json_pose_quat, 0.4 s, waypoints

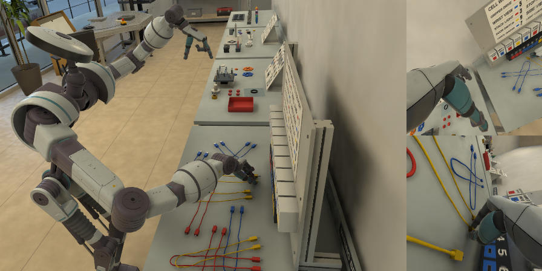R 844 40 870, 65 4 -76, 1 100 6, 0, tips 20 45 153, 25 73 155, 9 55 80. L 539 549 1310, 0 0 -100, -100 0 0, 85, tips 21 14 152, 22 -129 153, 8 -54 93. Base. Camera 837 -1181 1830, -15 85 -50, 99 14 -6
{"right": {"position": [0.844, 0.040, 0.870], "rotation": [0.345, 0.013, 0.938, 0.025], "gripper": 0.000, "thumb": [0.020, 0.045, 0.153], "index": [0.025, 0.073, 0.155], "middle": [0.009, 0.055, 0.080]}, "left": {"position": [0.539, 0.549, 1.310], "rotation": [0.001, -0.707, 0.707, -0.002], "gripper": 0.085, "thumb": [0.021, 0.014, 0.152], "index": [0.022, -0.129, 0.153], "middle": [0.008, -0.054, 0.093]}, "base": [0.000, 0.000, 0.000]}

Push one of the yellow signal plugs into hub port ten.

{"right": {"position": [0.844, 0.039, 0.875], "rotation": [0.341, 0.012, 0.940, 0.023], "thumb": [0.025, 0.067, 0.145], "index": [0.028, 0.052, 0.146], "middle": [0.009, 0.055, 0.078]}}
